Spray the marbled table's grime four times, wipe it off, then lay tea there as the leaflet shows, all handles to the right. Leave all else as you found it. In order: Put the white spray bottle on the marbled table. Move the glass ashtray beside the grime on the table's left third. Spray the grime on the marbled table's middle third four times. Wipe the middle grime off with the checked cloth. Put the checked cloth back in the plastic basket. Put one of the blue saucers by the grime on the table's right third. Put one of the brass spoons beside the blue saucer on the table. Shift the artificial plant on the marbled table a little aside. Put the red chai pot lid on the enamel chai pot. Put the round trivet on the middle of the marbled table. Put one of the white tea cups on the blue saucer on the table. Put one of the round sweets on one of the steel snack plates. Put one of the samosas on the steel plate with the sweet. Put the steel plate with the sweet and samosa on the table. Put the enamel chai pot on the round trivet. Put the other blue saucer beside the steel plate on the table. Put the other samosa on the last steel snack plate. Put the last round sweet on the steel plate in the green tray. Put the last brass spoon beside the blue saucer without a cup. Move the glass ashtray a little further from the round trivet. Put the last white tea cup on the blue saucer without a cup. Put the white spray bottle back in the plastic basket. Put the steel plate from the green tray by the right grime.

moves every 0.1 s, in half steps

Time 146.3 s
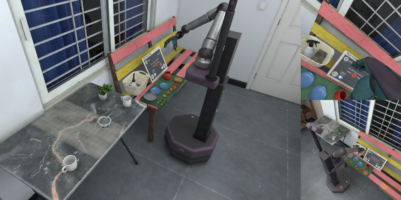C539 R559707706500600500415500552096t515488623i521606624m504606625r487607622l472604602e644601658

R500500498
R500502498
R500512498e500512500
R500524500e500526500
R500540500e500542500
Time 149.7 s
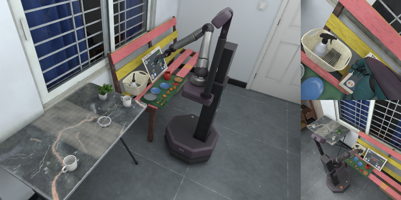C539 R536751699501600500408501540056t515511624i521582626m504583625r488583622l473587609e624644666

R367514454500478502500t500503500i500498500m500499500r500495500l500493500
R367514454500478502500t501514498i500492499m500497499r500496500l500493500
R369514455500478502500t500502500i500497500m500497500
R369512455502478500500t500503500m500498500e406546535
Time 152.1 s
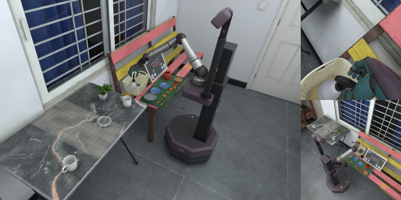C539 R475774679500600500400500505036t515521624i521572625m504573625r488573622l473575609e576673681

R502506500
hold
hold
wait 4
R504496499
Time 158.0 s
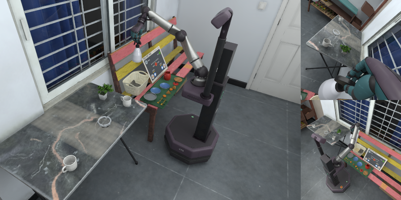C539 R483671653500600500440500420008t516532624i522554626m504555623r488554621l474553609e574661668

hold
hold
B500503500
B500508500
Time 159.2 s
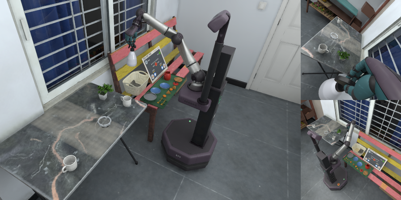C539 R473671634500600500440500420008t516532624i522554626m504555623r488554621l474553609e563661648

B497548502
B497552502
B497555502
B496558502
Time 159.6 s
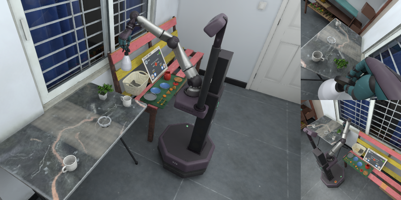C539 R462671611500600500440500420008t516532624i522554626m504555623r488554621l474553609e553661628

B496561502
Rm501495498l499500500 B496563502
B496566502
B496568503
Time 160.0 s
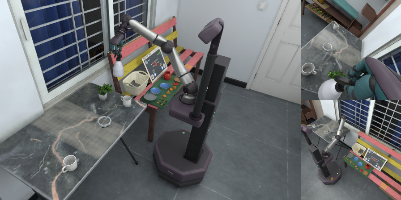C539 R449671586500600500441500419008t516532624i522554626m504555624r488554621l473553609e540661603

B496570503
B495572502
B495573502
B495574503
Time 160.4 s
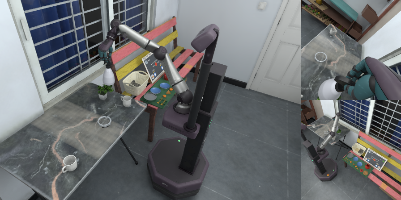C539 R435671557500600500441500419008t516532624i522554626m504555624r488554621l473553609e525661575

B495575503
B495575502
B496575502
B496575503
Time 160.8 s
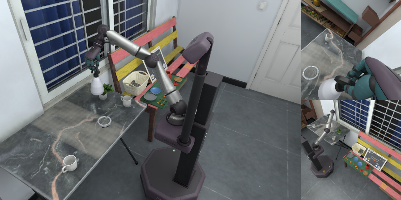C539 R420671526500600500442500418008t516532624i522554626m504555624r488554621l473553609e511661545

B495575503
B495574503
B495572502
B496571502
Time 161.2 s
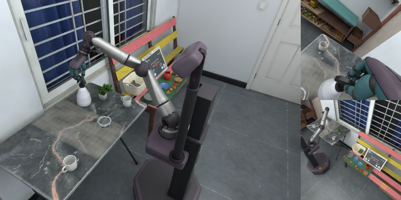C539 R406671496500600500443500418008t516532624i522554626m504555624r488554621l473553609e496661515

B496569502
B496567503
B496565503
B496563502
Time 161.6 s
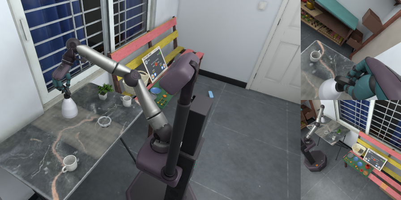C539 R393671468500600500443500418008t516532624i522554626m504555624r488554621l473553609e483661488

B496560502
B496557502
B497553502
B497550502
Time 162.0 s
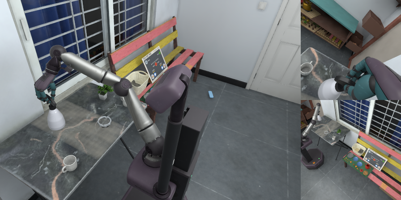C539 R382671444500600500444500417008t516532624i522554626m504555624r488554621l473553609e472661465

B497546502
B497542501
B498538501
B498534501
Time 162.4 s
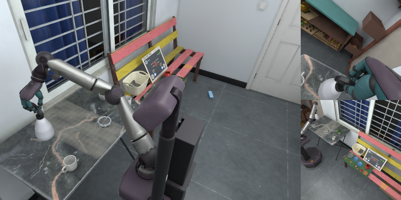C539 R374671427500600500444500417008t516532624i522554626m504555624r488554621l473553609e464661448

B498530501
B498525501
B499520501
B499516500
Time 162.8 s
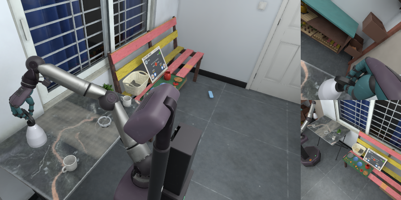C539 R369671416500600500445500417008t516532624i522554626m504555624r488554621l473553609e459661438

B499511500
B500506500
hold
hold
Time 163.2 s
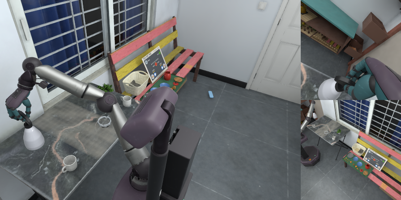C539 R368671413500600500445500417008t516532624i522554626m504555624r488554621l473553609e458661435

hold
hold
hold
hold
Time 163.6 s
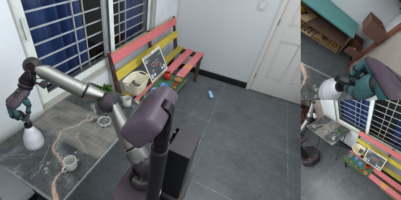C539 R368671414500600500444500417008t516532624i522554626m504555624r488554621l473553609e458661435

Rt503527489l500499500
hold
R505510503
R509532506
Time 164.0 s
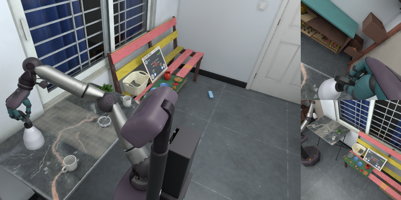C539 R368672413500600500445500417007t516532624i522554626m504555624r488554621l473552609e458661435

R512562511
R515590514
R515610514
R514622511e542532560
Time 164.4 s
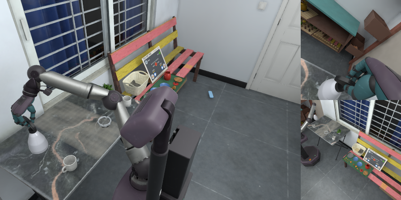C539 R369684415500600500444500417007t516532624i522554626m504555624r488554621l473552609e464663442

R511626506e533538556
R507626504
R506614501
R504596501
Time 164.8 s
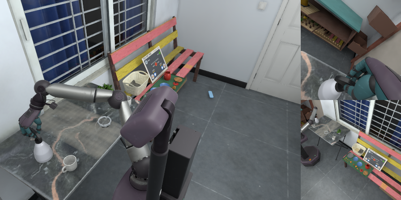C539 R370702416500600500444500417007t516532624i522554626m504555624r488554621l473552609e469668450

R502572498
R502552498
R502532498
hold
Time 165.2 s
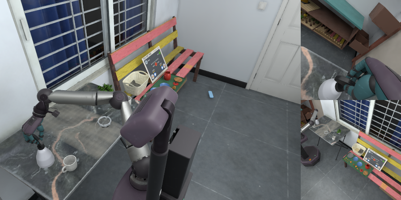C539 R370714416500600500444500417007t516532624i522554626m504555624r488554621l473552609e470671453

hold
hold
R502500500t501525490r500497499l500499500
R502502500t500513496i498491496m500498499r500499499
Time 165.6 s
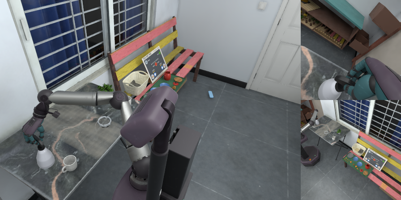C539 R370715416500600500444500417007t516532624i522554626m504555624r488554621l473552609e470671453

Rt500499500i500501500m500501500r500501500l500501500
Rt500498500i500502500m500503500r500503500l500502500
Rt500496500i501504500m500504500r500504500l500503500
Rt500490500i500511499m500513501r500512500l499516500
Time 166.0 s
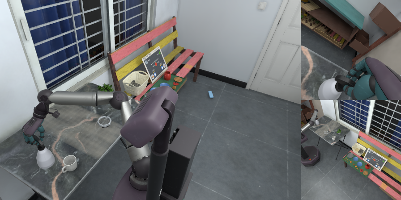C539 R370715416500600500445500417013t516530624i522557626m504557624r488556621l473554609e470672453

Rt499487500i501519499m500514501r500516500l500519500
Rt499493500i500519498m500512501l500516500
Rt499498500i499508500r500508500l501510500
Rt500502500i498500500
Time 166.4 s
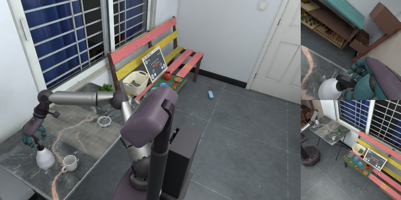C539 R370715416500600500445500417039t515520624i523576624m504572625r488572621l472573609e470672453

Rl500502500
R502480500t500501500i499497500
R502454500
R504422501500506500500
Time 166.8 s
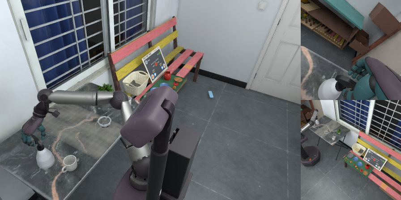C539 R370713416500600500444500417036t515521624i521573625m504572625r488573621l473575609e470671453

R509398506500516500500e513460476
R525410526500528500500e542456487
R546448553500540500500e579458503
R567492578500546500500e609464516
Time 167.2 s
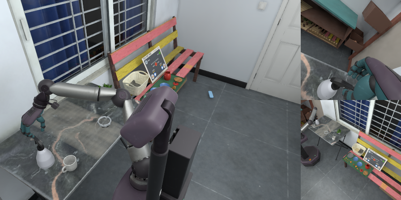C539 R373700419500600500435500424036t515521624i521572625m504572625r488573621l472575609e475664450

R581522596500550500500e627470520
R588540603500552500500e632474515
R591548606500552500500e629478508
R591552606500550500500
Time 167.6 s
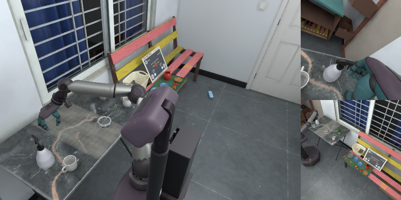C539 R386705435500600500416500445036t515521624i521572625m504572625r488573621l472575609e495660453

R591556606500548500500
R591558608500548500500
R591558608500548500500
R591556608500548500500
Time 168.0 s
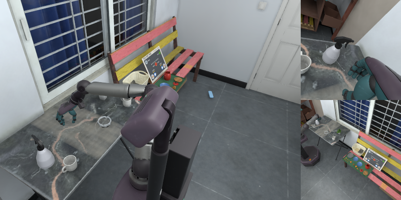C539 R398712450500600500406500466036t515521624i521572625m504572625r488573621l472575609e513657452

R591556606502548500500e581492477
R591556606502548500500e573494475
R591558606500550498500e563494475
R591558606500550498500
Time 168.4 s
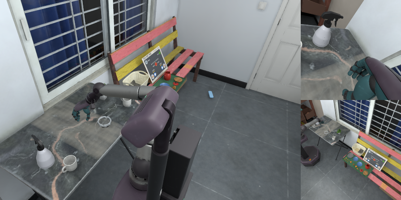C539 R414723469500600500400500495036t515521624i521572625m504572625r488573621l472575609e525656448

R591556606500548500500
R591556606502548500500
R591556606502548500500
R583550596500544500500
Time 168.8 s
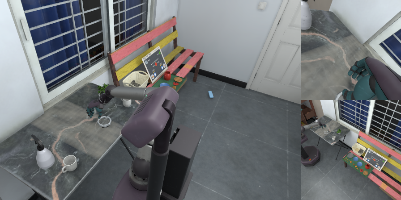C539 R428732486500600500402500522036t515521624i521572625m504572625r488573621l472575609e531655444

R570542581500536500500
R549530556500526500500
hold
R513506513
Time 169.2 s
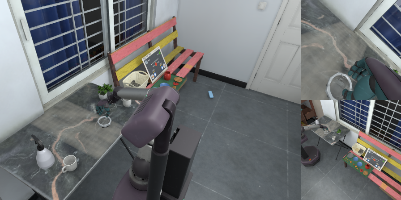C539 R437738496499600499407500537036t515521624i521572625m504572625r488573621l472575609e533655444

R505500503502502498500
hold
hold
hold
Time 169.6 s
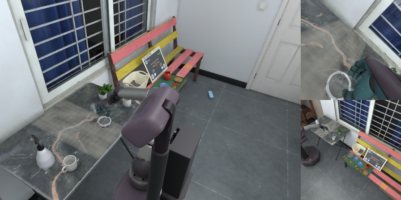C539 R438738497500600500408500538036t515521624i521572625m504572625r488573621l472575609e533655443

hold
hold
R498500498
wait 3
R500498498t500492500i500508500m500508500r500508500l500508500
Rt500480500i500520500m500518500r500516501l500519498
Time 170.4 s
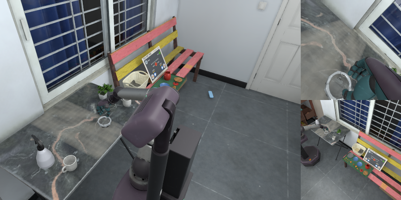C539 R438738497500600500408500538038t515520624i521573625m504573625r488575621l472576610e533655443

Rt500473500i500530500m500528501r500528501l499526494
Rt500476499i500525499m500525501r500526500l500521493
Rt500484498m500517499
Ri500505499m500508499r500507499
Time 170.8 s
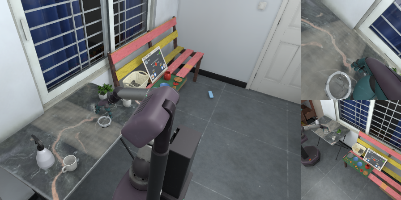C539 R437738497500600500408500538096t515491624i521604625m504603626r488605622l472603603e533655443

hold
hold
Rt500499500
hold
hold
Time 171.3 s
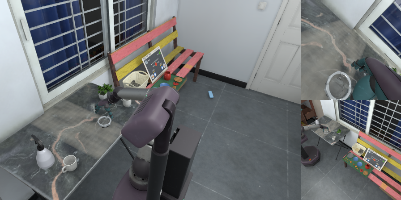C539 R437738497500600500408500538096t515487623i521606624m504606625r488606622l472603603e533655443

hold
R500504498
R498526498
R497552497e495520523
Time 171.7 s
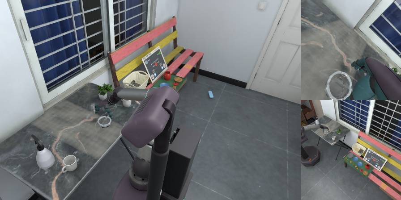C539 R437740497500600500408500538096t515488623i521606624m504606625r488606622l472603603e532655444

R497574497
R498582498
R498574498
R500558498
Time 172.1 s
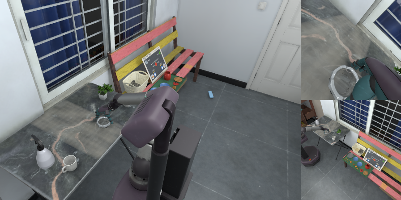C539 R437751497500600500408500538096t515488623i521606624m504606625r488606622l472603603e531659448

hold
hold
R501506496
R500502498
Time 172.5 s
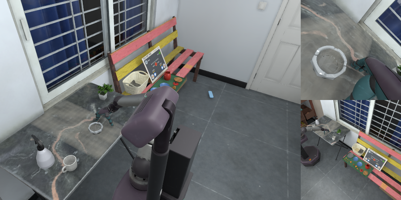C539 R437755497500600500408500538096t515488623i521606624m504606625r488606622l472603603e530660450

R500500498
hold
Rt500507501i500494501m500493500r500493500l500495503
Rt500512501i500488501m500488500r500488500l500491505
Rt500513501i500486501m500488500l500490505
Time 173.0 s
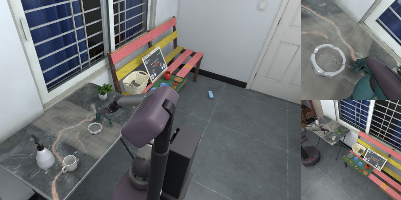C539 R437756497500600500408500538086t515496624i521597625m504598625r488598622l472597606e530661450

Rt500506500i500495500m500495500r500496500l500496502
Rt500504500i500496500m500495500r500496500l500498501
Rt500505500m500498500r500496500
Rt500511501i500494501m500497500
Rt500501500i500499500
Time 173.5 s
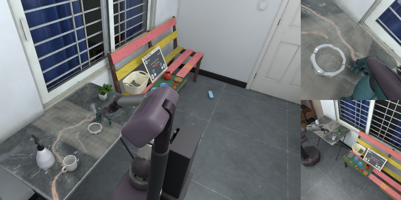C539 R437755497500600500408500538071t515505624i521590626m504592625r488592622l472593608e530660450

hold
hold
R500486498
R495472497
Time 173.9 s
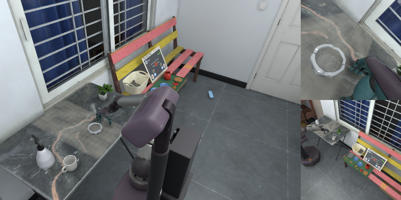C539 R437755497500600500408500538072t515504624i521590625m504591625r488591622l472593608e530660450

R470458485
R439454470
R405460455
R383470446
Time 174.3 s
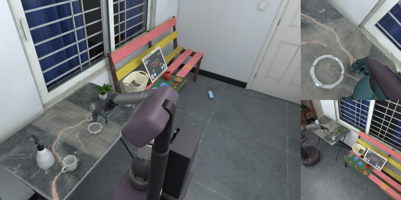C539 R429749494500600500408500538072t515504624i521590625m504591625r488591622l472593608e524656448

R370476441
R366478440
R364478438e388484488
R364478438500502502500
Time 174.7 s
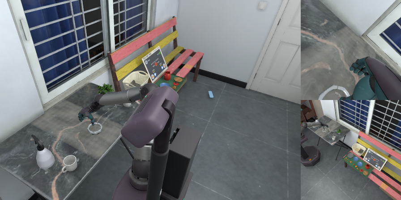C539 R409746485500600500408500538072t515504624i521590625m504591625r488591622l472593608e506652446

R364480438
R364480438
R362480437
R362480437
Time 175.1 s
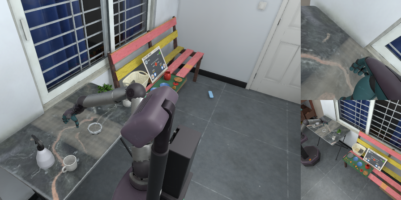C539 R390743477500600499408500539072t515504624i521590625m504591625r488591622l472593608e489652444

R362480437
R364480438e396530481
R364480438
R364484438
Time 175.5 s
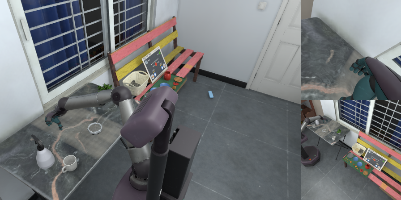C539 R365740466500600499408500539072t515504624i521590625m504591625r488591622l472593608e472656441

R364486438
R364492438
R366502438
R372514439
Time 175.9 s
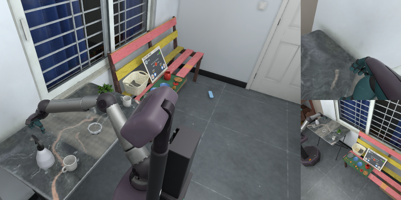C539 R343739457500600499408501539072t515504624i521590625m504591625r488591622l472593608e455665436

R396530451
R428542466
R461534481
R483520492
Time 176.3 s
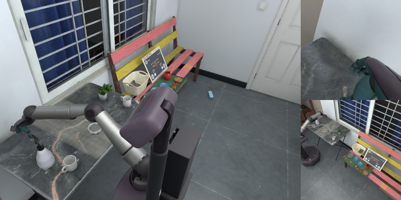C539 R329744450501600500408501539072t515504624i521590625m504591625r488591622l472593608e442675431

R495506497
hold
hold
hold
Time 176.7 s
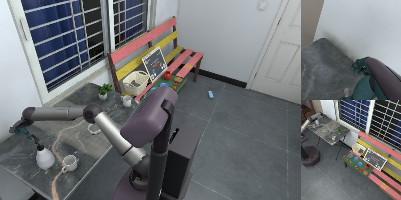C539 R328745450500600500408500539072t515504624i521590625m504591625r488591622l472593608e441676431

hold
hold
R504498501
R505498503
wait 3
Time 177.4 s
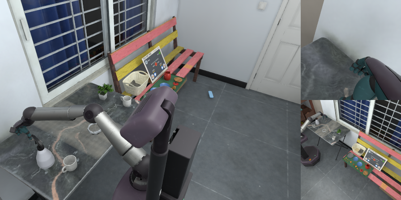C539 R329745450500600500408500539072t515504624i521590625m504591625r488591622l472593608e442676431

hold
Rt500499500i500501500
Rt500496500i501505500m500502500r500493499l500498501
Rt500490500i502510500m501507500r500474491l502480503
Rt500488499i502510500m502512500r501455470l506454491
Rt500488499i502510499m502513500r502458450l507447465
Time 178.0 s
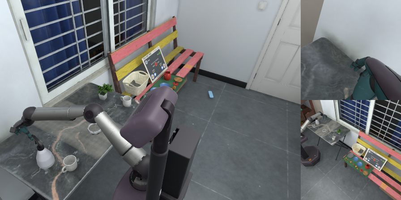C539 R329745450500600500408500539093t515493624i523601625m506600625r488554603l477559607e442676431

Rl503468452
Rl501490464
Rl500502485
Rr500500498l501500496
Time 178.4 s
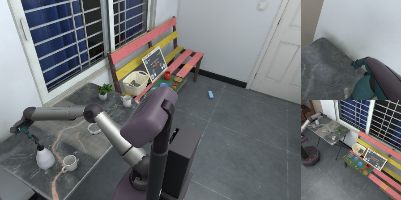C539 R329745450500600500408500539096t515488623i524606624m506606625r490540570l479538563e442676431

R510488502r500500498l501500498
R521468507r500500498
R548452515r500500498l500500498e545458520
R582448526r500500498
